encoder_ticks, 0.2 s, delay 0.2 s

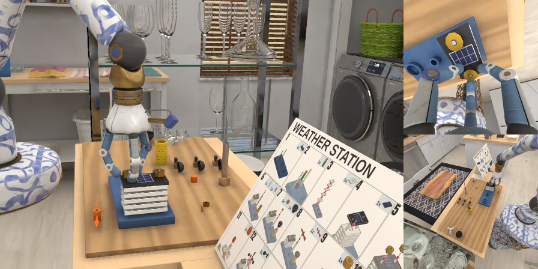R joints 18 18 -21 117 9 47 97, 377 -229 1003, -1 1 -100, -78 -62 0, 32, tips 0 -24 146, 21 12 147, -21 12 147. Torso joints 579. Base. Camera 281 -1132 1336, 26 93 -27, 96 -26 3
2250,2254,1808,3374,2151,2588,3156,32,0,-24,146,21,12,147,-21,12,147,579,0,0,2048

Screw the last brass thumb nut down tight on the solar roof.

2342,2244,1915,3376,2107,2582,2593,34,0,-24,146,22,12,147,-22,12,147,579,0,0,2048
